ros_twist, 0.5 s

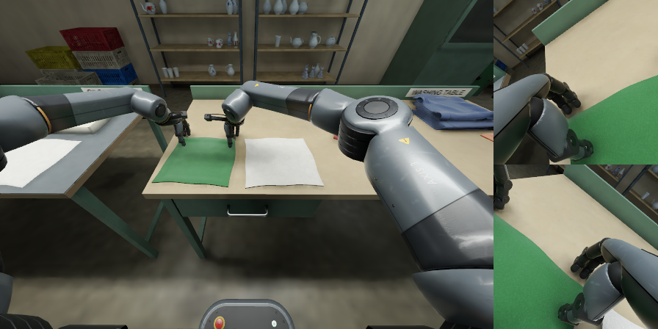R 705 73 818, -2 8 -100, 100 8 -1, 54, tips 16 11 124, 27 82 125, 6 82 125, -16 82 121. L 714 269 818, 1 -8 -100, -100 -9 0, 54, tips 17 -11 123, 27 -82 125, 6 -82 124, -16 -82 121. Base. Head 0 45. Camera 130 0 1239, 71 0 -71, 0 -100 0

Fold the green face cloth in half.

right_twist: {linear: {x: -0.009, y: -0.001, z: 0.000}, angular: {x: 0.00, y: 0.00, z: 0.00}}
right_gripper: {position: 0.039}
right_thumb: {thumb_x: 0.001, thumb_y: 0.010, thumb_z: 0.000}
right_index: {index_x: -0.003, index_y: -0.017, index_z: 0.000}
right_middle: {middle_x: 0.000, middle_y: -0.016, middle_z: 0.000}
right_ring: {ring_x: 0.001, ring_y: -0.016, ring_z: 0.000}
left_twist: {linear: {x: -0.010, y: -0.001, z: 0.001}, angular: {x: 0.00, y: 0.00, z: 0.00}}
left_gripper: {position: 0.038}
left_thumb: {thumb_x: 0.000, thumb_y: -0.010, thumb_z: 0.000}
left_index: {index_x: -0.001, index_y: 0.016, index_z: 0.000}
left_middle: {middle_x: 0.000, middle_y: 0.017, middle_z: 0.000}
left_ring: {ring_x: 0.001, ring_y: 0.016, ring_z: 0.000}
cmd_vel: {linear: {x: 0.000, y: 0.000}, angular: {z: 0.000}}
head: {pan: 0.00, tilt: 0.00}
